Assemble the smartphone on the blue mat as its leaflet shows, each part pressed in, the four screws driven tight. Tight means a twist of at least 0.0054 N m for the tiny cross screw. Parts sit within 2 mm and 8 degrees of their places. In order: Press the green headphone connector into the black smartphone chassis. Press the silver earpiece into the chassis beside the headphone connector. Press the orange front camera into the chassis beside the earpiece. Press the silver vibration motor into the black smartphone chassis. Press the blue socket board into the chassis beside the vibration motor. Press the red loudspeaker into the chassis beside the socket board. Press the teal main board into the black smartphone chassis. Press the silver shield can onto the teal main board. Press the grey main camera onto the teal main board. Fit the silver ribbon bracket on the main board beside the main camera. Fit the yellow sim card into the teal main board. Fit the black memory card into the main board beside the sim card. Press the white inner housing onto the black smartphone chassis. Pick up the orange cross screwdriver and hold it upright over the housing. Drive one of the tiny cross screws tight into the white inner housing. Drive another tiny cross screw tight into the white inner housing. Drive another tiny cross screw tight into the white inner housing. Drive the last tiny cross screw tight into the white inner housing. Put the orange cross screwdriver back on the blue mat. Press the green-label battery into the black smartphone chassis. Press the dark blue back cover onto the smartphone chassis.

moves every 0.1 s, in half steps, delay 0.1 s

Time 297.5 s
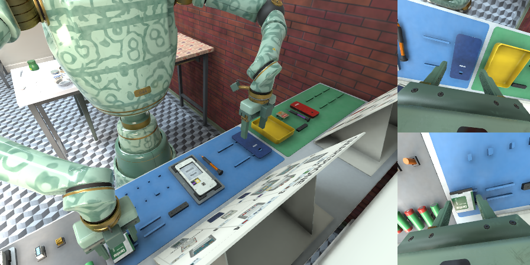C540 R449636311500600500581500559057e385552328 L540625398500600500580500560076e557549465

hold
hold
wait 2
R504480507
R511464518
R529470540
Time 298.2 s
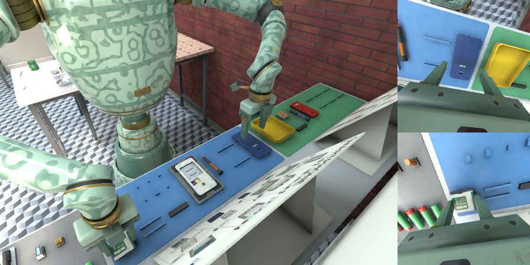C540 R450633312500600500581500559049e385551328 L540625397500600500580500560076e557549465

R545488564
R557496580
R560498585
R562500586
R561500588
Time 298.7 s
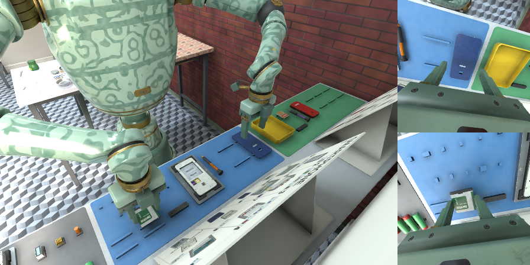C540 R464631331500600500581500559049e393551328 L540625398500600500580500560076e557549465

R562498586500498500500
R562498586
R562498586
R558498583
R552498575
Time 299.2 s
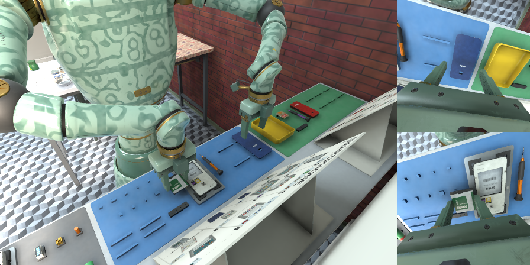C540 R480631354500600500580500559049e412554334 L540625398500600500580500560076e557549465

R543500563
R529504542
R516508524
R505506510
R501502504
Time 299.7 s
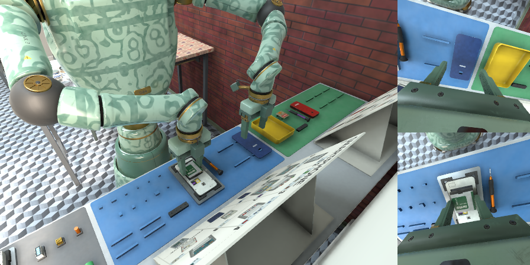C540 R489632366500600500580500559049e424556341 L540625398500600500580500560076e557549465

hold
hold
R500500500
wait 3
R498502499
R498504499500502500500
R498506499
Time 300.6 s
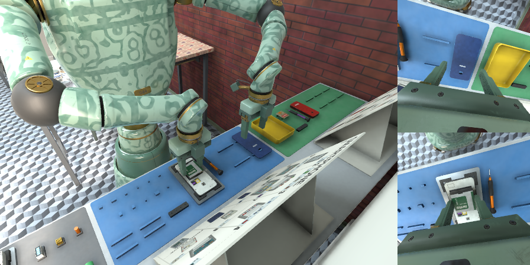C540 R489633366500600500580500559049e424556341 L540625398500600500580500560076e557549465

R498504501
R498504501
hold
R500502500
hold
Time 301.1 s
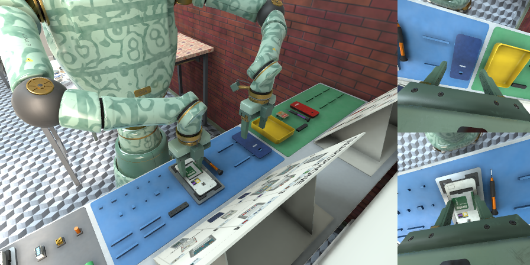C540 R489634366500600500581500559049e424557341 L540625398500600500580500560076e557549465

hold
hold
R500498500498500499505
hold
hold
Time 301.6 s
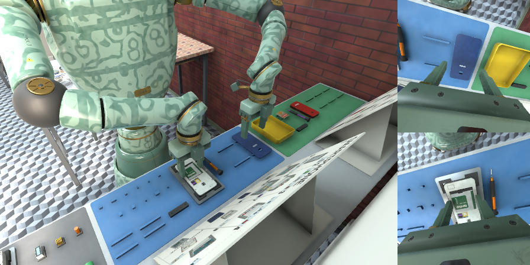C540 R489634366500600500581500559054e424557342 L540625398500600500580500560076e557549465

hold
R499496502
R499492502
R498492499
hold
R500498500500500500460
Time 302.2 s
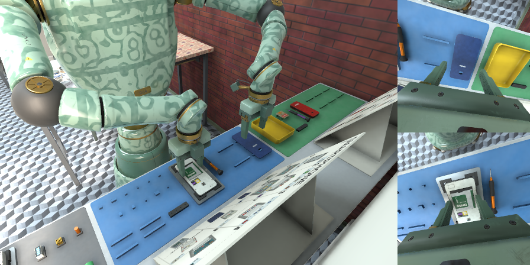C540 R489633366500600500581500559054e424557341 L540625398500600500580500560076e557549465

R499500502500500500460
R499500504500500500460
R498500501500500500486
hold
R500502500
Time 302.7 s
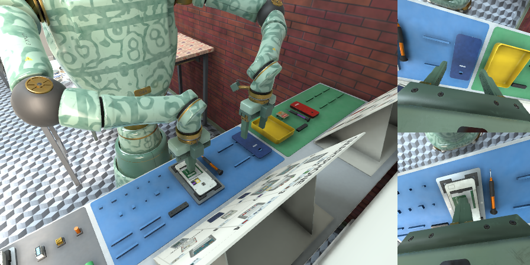C540 R489633366500600500581500559000e424557341 L540625398500600500580500560076e557549465

R499506502
R499506502
R500506500
R500506500
hold
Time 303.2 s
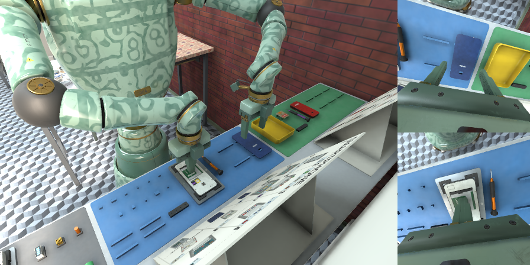C540 R489634366500600500581500559000e424557342 L539625398500600500580500560076e557549465

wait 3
R498504499
R498502499
R499502498500496500500
R499502498500494500500
R501502498500502500500
R501502498500508500500
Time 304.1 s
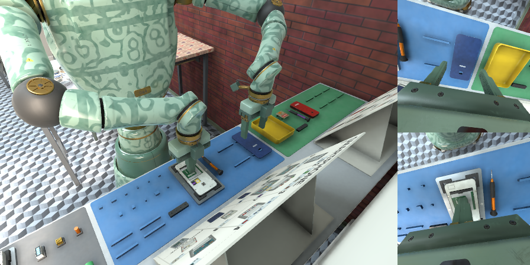C540 R489634366500600500580500560000e424557342 L540625398500600500580500560076e557549465

R502502501500508500500
R501502502500502500500
R499502502500494500500
R499502502500490500500
R497502503500496500500
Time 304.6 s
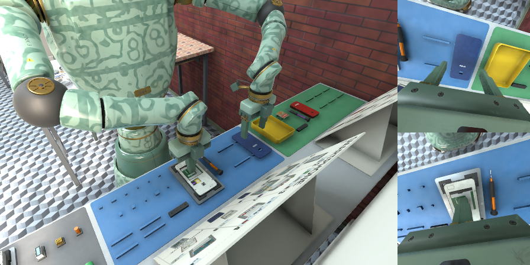C540 R489634366500600500580500560000e424557342 L540625398500600500580500560076e557549465

R495502503500506500500
R496502501500508500500
R496502499500506500500
R499502498500498500500
R499502496500492500500
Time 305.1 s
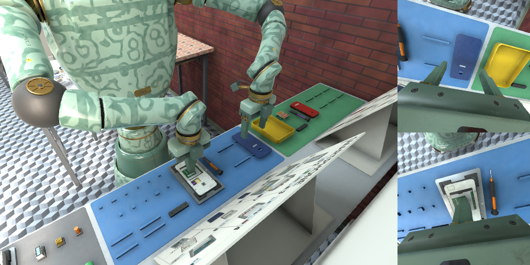C540 R488634366500600500582500557000e424557341 L540625398500600500580500560076e557549465

R501502496
hold
R500504500498502499500
R500506500
R500508500500502500500
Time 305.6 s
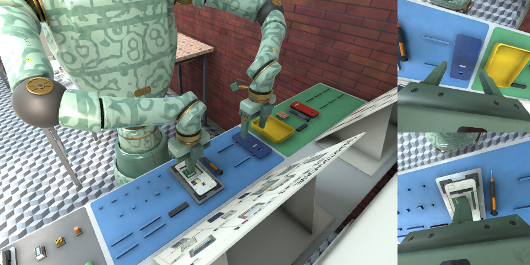C540 R489634366500600500580500559000e424557342 L539625398500600500580500560076e557549465

hold
R500508500
hold
hold
R496486499e500484492 L501514498
R490468493498500499540 L501530498
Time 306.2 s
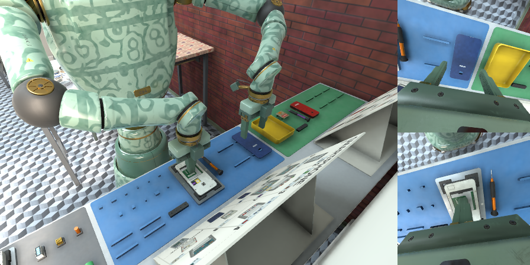C540 R488634366500600500581500559000e424558342 L540625398500600500580500560076e557549465

R468464475500500500540 L500536500
R442474457500502500535 L498536501
R425484444 L498528499
R420488440 L500518500
R418488439 L500508500500498500500
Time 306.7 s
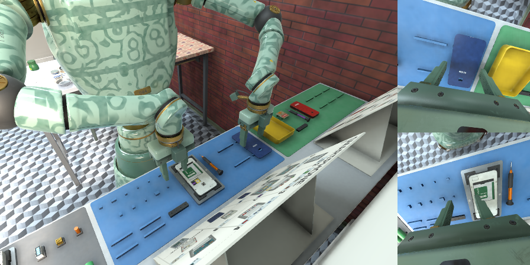C540 R476627356501600500581500558050e412551333 L540634397500600500580500559076e556553463

R418488439
R421488442
R428490447
R440492457 L500500500
R454494467
